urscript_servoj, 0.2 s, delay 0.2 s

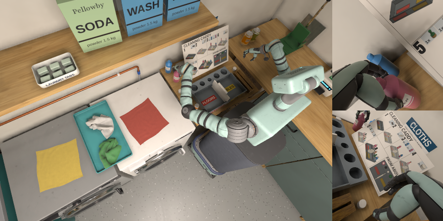R joints 13 46 17 128 99 -120 46, 398 -341 185, 0 0 -100, 94 34 0, 42, tips 13 12 104, 18 66 105, 3 67 105. L joints 56 27 -37 74 53 -87 67, 631 135 93, 0 0 -100, -100 0 0, 45, tips 13 -11 105, 17 -69 105, 3 -68 105. Torso joints 302. Base. Camera 72 708 1234, 29 -26 -92, -58 -81 4
servoj([0.2195, 0.8013, 0.2997, 2.2318, 1.7341, -2.0887, 0.7957]) # right
rq_move(122) # right
set_thumb([0.013, 0.012, 0.104]) # right
set_index([0.018, 0.066, 0.105]) # right
set_middle([0.003, 0.067, 0.105]) # right
servoj([0.9848, 0.4729, -0.6541, 1.2916, 0.9329, -1.5226, 1.1663]) # left
rq_move(113) # left
set_thumb([0.013, -0.011, 0.105]) # left
set_index([0.017, -0.069, 0.105]) # left
set_middle([0.003, -0.068, 0.105]) # left
set_torso([0.302])
set_base([0.000, 0.000, 0.0000])

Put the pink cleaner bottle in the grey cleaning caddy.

servoj([0.2179, 0.8017, 0.3011, 2.2336, 1.7350, -2.0887, 0.7960]) # right
rq_move(121) # right
servoj([0.9971, 0.4779, -0.6417, 1.3107, 0.9559, -1.5618, 1.1787]) # left
rq_move(158) # left
set_thumb([0.014, -0.028, 0.103]) # left
set_index([0.017, -0.059, 0.104]) # left
set_middle([0.003, -0.061, 0.104]) # left
